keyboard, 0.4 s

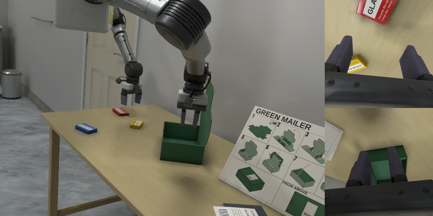R 129 334 1052, 0 100 0, -100 0 4, 30. L -116 456 1683, 0 100 0, 73 0 68, 82. Base. Camera 542, 3 27 96, 99 -11 0

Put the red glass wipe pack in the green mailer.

L> a55 f8 w56 e11
